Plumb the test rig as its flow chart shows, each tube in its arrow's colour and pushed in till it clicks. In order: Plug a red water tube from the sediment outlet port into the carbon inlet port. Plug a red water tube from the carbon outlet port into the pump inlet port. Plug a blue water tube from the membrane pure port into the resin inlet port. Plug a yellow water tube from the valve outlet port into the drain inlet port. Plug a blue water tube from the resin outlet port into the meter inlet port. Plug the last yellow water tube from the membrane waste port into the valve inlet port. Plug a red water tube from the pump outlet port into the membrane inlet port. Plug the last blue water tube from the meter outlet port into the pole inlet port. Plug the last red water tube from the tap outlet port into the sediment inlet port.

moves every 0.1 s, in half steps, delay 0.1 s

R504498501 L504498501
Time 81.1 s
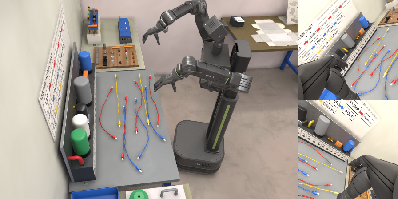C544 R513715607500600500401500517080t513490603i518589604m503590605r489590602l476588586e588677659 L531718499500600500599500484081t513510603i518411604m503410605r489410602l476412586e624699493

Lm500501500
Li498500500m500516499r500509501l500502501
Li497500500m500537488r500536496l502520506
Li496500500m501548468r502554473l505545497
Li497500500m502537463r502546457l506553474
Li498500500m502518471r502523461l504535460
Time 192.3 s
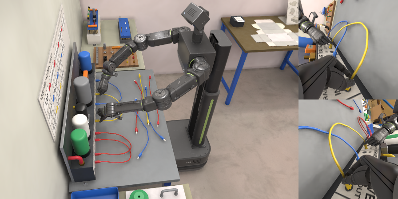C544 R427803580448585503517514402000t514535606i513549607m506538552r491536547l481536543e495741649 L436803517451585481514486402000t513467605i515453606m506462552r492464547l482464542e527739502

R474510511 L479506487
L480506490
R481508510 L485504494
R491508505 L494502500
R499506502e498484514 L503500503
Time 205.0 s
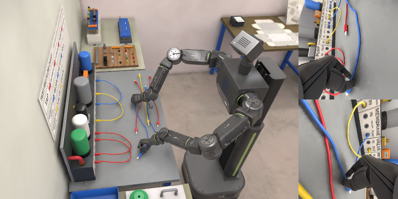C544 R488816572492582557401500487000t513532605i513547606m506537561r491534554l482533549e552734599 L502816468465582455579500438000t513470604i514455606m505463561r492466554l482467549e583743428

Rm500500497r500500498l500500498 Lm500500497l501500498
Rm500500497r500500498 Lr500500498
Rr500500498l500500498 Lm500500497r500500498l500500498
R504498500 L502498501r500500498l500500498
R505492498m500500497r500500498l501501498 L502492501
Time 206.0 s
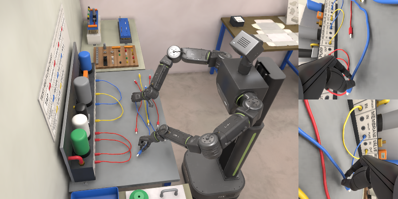C544 R489810571492582557401500487000t514531605i518546607m506537553r492534549l482534544e552731600 L502810470465582455579500438000t513470605i514455606m505463554r492466549l482467544e583740427

R502480494 L500480506t501488496
Rr500501499
L502496501
Lr499499499l500499500
hold
R503496499 L502496501
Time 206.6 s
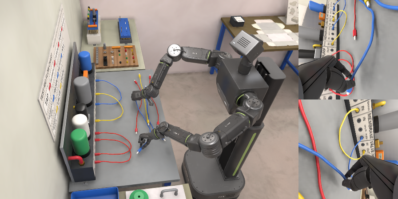C544 R489807570492582557401500487000t511531605i513546606m506538553r492535547l482535543e552728601 L502807471465582455579500438000t513470605i515455606m505462553r492465547l482465543e582737427

R503486499500498500500 L503488503500502500500
R504472495500494500500 L503472510500504500500
R507448492501486498500e505464515 L503448519500508500500e496464499
R509426489501478498500e508448523 L504426527498512499500e490450503
R510410485502470494500 L504410534494514498500e489436506
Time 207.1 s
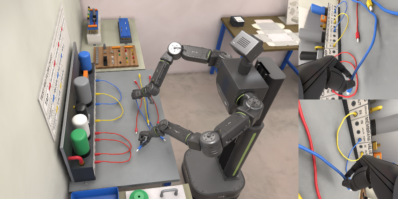C544 R489801569490582556402501482000t511531605i513546606m506538553r492535547l482535543e553726602 L502801473464582456577500436000t513470605i515455606m505462553r491465547l482465543e582735426

R512406481504464491500 L503408540493516495500
R513412479505462487500r500501499 L502414544490518492500
R512424477506460485500t503514495i503484494 L503424546489520489500
R512438477506460485500t503513496 L502438548487520488500
R512452477506460485500t502512496i502486495 L502452548489522489500
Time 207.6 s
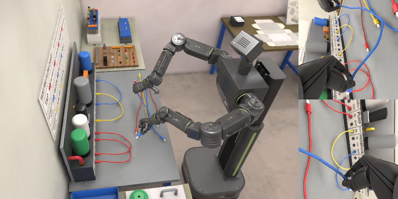C544 R491784564481581555410509456000t512531605i515546606m506538553r492536547l482535543e556714608 L502784481462581456568492427000t513470605i515455606m505462553r491465547l482465543e580722429

R513466477505458487500e511474511 L502466548490522492500
R514476476504458489500t501512496 L504478549491522494500
R514488476503456493500 L504486549493522495500
R514494476502456494500 L504494549495520496500
R515498478501456498500 L504496549498522499500e484494528
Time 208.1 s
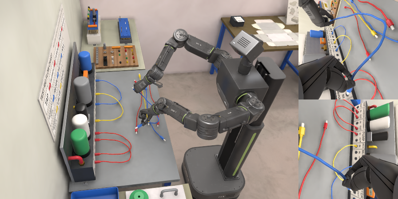C544 R493778559471581551429518432000t511531605i513546606m506538553r492536547l482535543e559708611 L502778492459580456555483418000t513470605i515455606m505462553r491465547l482465543e576715435

R515498478498456499500 L505498552502522501500
R515498478495458502500 L505498547507522505500
R515498478490458504500t503513496i503485495 L505498547510522506500
R515498480485458505500t503512496 L505500545514520508500
R515500480483460506500e515506528 L504500543515520506500
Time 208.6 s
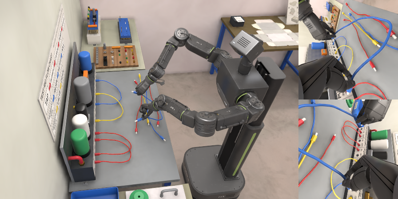C544 R495778554456582537454515412000t512531605i515546606m506538553r492536547l482535543e561709616 L502777503452580466541486410000t513470605i515455606m505462553r491465547l482465543e574715439

R512500481483462506500t501514495i500485494e511510522 L506500539515520506500
R511500483483466504500t501513496i499487495e511512522 L505500536515518506500
R509500489488474504500e508518518 L504500527513514505500
R506500491490482503500e504520512 L503500519509510504500
R504500495
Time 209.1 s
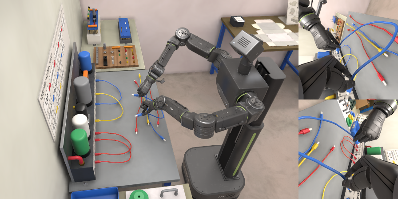C544 R497778550447584515477503403000t511531605i513546606m506538553r492536547l482535543e564711622 L503778511445581480530497405000t513470605i515455606m505462553r491465547l482465543e574718439

hold
R503500499500498500500
R503498499
hold
hold
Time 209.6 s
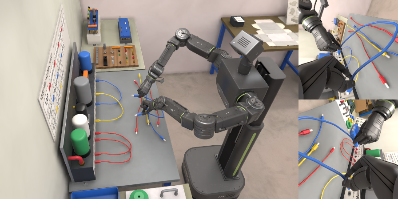C544 R497778549446584512480502402000t511531605i513546606m506538553r492536547l482535543e564713623 L503778512444581483528499404000t513470605i515455606m505462553r491465547l482465543e574719439

hold
hold
R505500498 L503500499
hold
hold
hold
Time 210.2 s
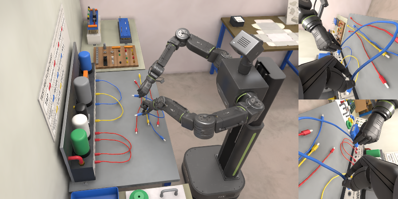C544 R497778549446584512480502402000t511531605i513546606m506538553r492536547l482535543e564713623 L503778512444581483528499404000t513470605i515455606m505462553r491465547l482465543e574719439

hold
B502495500
B506488500
B511479500
B515470500
B519462500
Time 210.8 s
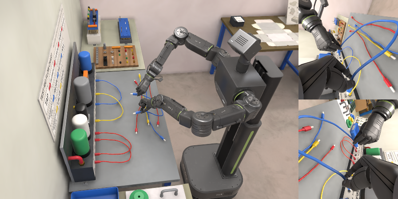C544 R494778554446583513480502402000t511531605i513546606m506538553r492536547l482535543e561713627 L499778517444581483528499404000t513470605i515455606m505462553r491465547l482465543e570719444

B522456500
B525450501
B527446501
B529443500
B530440500
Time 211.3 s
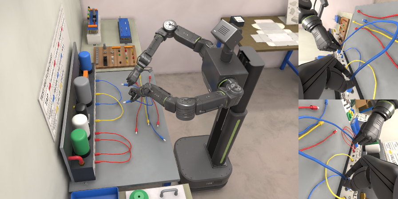C544 R476778579446584512481502402000t511531605i513546606m506538553r492536547l482535543e545713650 L482778542444581482528499404000t513470605i515455606m505462553r491465547l482465543e555719466

B530439500
B530440500
B529442500
B527446501
B525450501
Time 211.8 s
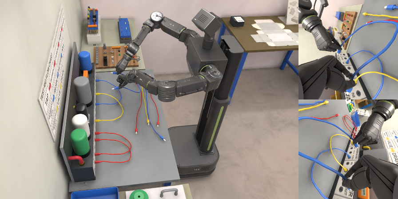C544 R455778610446584512481502402000t511531605i513546606m506538553r492536547l482535543e524713681 L460778572444581482528499404000t513470605i515455606m505462553r491465547l482465543e534719496

B523455500
B519462500
B515469500
B511477500
B507486500
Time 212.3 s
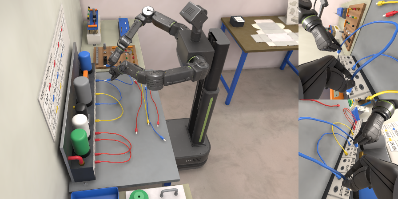C544 R441778629447584512481502402000t511531605i513546606m506538553r492536547l482535543e509713702 L447778592444581482529499404000t513470605i515455606m505462553r491465547l482465543e519719517

hold
hold
hold
hold
hold
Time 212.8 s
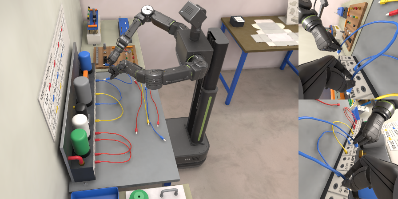C544 R440778630446583512481502402000t511531605i513546606m506538553r492536547l482535543e507713705 L446778593444581482529499404000t513470605i515455606m505462553r491465547l482465543e517719520

hold
hold
hold
hold
hold
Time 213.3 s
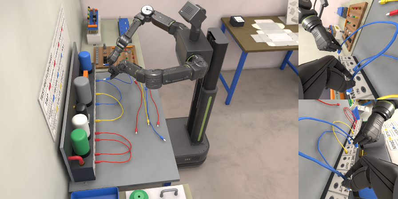C544 R440778631446584512481502402000t511531605i513546606m506538553r492536547l482535543e507713705 L445778593444581482529499404000t513470605i515455606m505462553r491465547l482465543e517719521

hold
R498510499500498500500 L498510499500502500500
R492522499500494500500 L492522499500506500500
R484546498500488500500 L484546498500514500500
R475568498501482498500e476538473 L475568497500520500500
R468584498501478498500e475552471 L469584496500524500500
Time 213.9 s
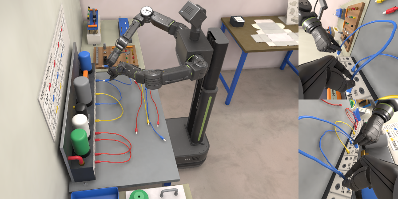C544 R438783630446584510485502401000t511531605i513546606m506538553r492536547l482535543e506714704 L443783593444581485524498403000t513470605i515455606m505462553r491465547l482465543e516721522

R466590499498476499500t503513496i503485495 L465590497500524500500
R464582498498478499500t503516494i503483493 L463580496499522502500t501486496i502515494r500499500
R466570499500482500500t503518494i503481492 L465568495499518502500t501484495i502517493
R471548497499486502500t502520492i501479490 L470546494499514502500t501482494i501519492
R475528497t503521491i503477489 L476528495t499481492i498521490
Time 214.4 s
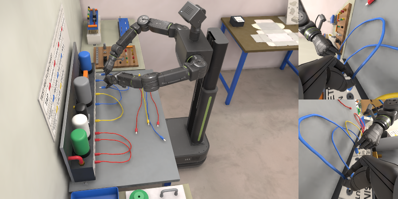C544 R430801630447585501500502400000t511531605i514546606m506538553r492536547l482535543e501729699 L435800593442581493508498400000t515469605i518455606m505462553r491464547l482465543e513731528

R482512497t504523490i504475488 L483512495t501479491i502524489
R488502497t504520492i504478490 L488504497t503478490i504525488
R494500498t503514495i503484494 Lt502484494i503519492
Rt503512496i502486495 Lt501488496i502513495
hold
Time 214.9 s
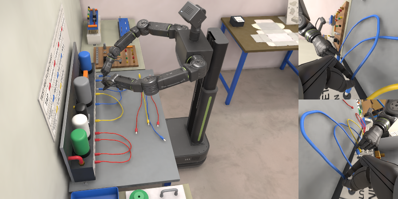C544 R426803630446584500503501400000t511531605i514546606m506538553r492536547l482535543e501736696 L431803592442581495506498400000t512470605i514455606m505462553r491464547l482465543e513740531

hold
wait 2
L504496500
hold
R503496499
hold
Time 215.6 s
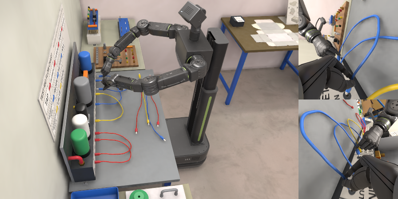C544 R426803630446584500503501400000t511531605i514546606m506538553r492536547l482535543e501736696 L432803592442581495505498400000t513470605i515455606m505462553r491464547l482465543e513740531

hold
hold
R501498498 L500498500501500496500
R499498497 L498498499502500494500
R496496499 L498498499503500493500
R496496499 L496500499501500492500
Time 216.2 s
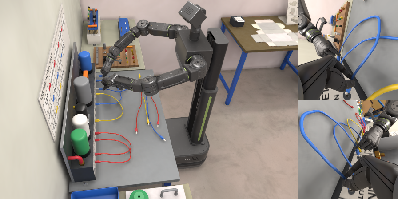C544 R426803629446584500503501400000t511531605i514546606m506538553r492536547l482535543e501736696 L431803592444582496506498400000t513470605i515455606m505462553r491464547l482465543e513740531

R494496498 L494498500
R493496497 L493498497
R491498496 L491498496
R491498496 L491500496
R494498498
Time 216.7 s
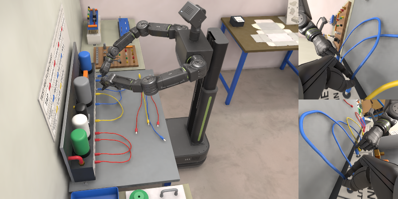C544 R424803629446584500503501400000t511531605i514546606m506538553r492536547l482535543e500737694 L429803592446584496505498400000t513470605i515455606m505462553r491464547l482465543e513742534

hold
Ri502485495 Lt501487496i501515494
Rt503516494i502483493 Lt501485495i501517493
Rt503518494i502481492 Lt502483494i503519492
Rt501513496i499488495 L501498498t502481493i503521491
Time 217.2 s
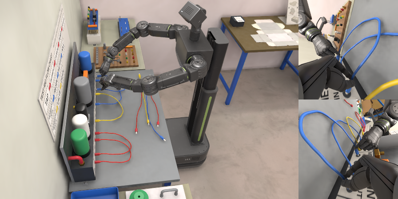C544 R423803629446584500503501400000t512530605i516544606m506538553r492536547l482535543e500738693 L428803592446584496505498400000t513469605i516455606m505462553r491464547l482465543e512743535

Rt502516495i500486494 Lt500488496i500514494
Rt503517494i503483493 Lt501485495i502516494
Rt504519493i504480492 Lt502483494i503518492
R497500497t504522491i504477489 L496498499t502480492i503522490
R489500496t504524490i505476488 L489496496t503478491i504523489
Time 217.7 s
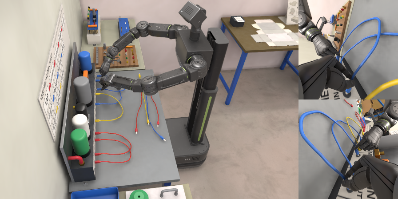C544 R423803629446584500503502400000t511530605i514545606m506538553r492536547l482535543e500738693 L429803592446584496505498400000t512469605i514455606m505462553r491464547l482465543e512743535

R483502495 L483498495t503477490i505524488
R480502496 L481500494
R482500497 L483500493
R479502498 L480502492
R477504499501502503500 L480504492
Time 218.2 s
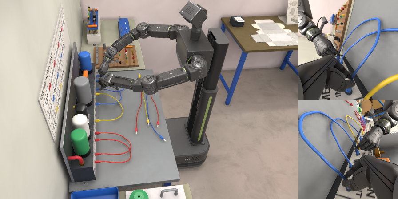C544 R421803629446584500503501400000t511531605i514545606m506538553r492536547l482535543e499740691 L426803591446584496505499400000t512469605i514455606m505462553r491464547l482465543e512745538

R478504502 L479504487
R474502505 L478504485
R474504507 L477504482
R473504508 L479504483
hold
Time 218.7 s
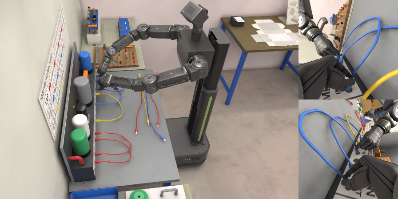C544 R419803629446584500503502400000t514531605i514546606m506538553r492536547l482535543e498742688 L425803591447584496505499400000t515466604i514451607m505462553r491464547l482465543e512746542

R481504505 L485504490
R490502503e500490504 L493502495
R499500502e502484512 L502500501
R507498499e503482514 L510498506
R512498498e505486515 L514498508
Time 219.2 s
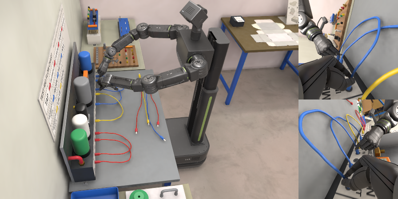C544 R420803629446584500503502400000t513532605i514547606m506538553r492536547l482535543e498740689 L425803591446584496505498400000t516465604i513451607m505462553r491464547l482465543e512746540

hold
hold
R507496499 Lt500483493i505526489
L507496503t500481491i505528487
Rt502517494i503481492 Lt501480491
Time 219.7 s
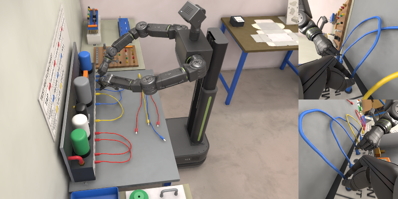C544 R420803629445584500502502400000t512532605i513546606m506538553r492536547l482535543e499738691 L425803591446584496506498400000t514467604i513452607m505462553r491464547l482465543e512744537

Rt502513495i503484494 Lt501480492i505527488
Rt502508497i502490496m500500502r500499501l500500501 Lt500487494i503519492m500501502r500500501l500500501
Rt501499499i499500499m500500505r500498505l501498504 Lt499500499i500501499m500500505r500502503l500501503
Rt501492500i497510500m500498507r500499506l501498506 Lt498509500i499492499m500501508r500501505l501503505
Rt501491500i497511499m499499507r500499507l500499503 Lt498509500i498489499m500501507r500501504l501502506
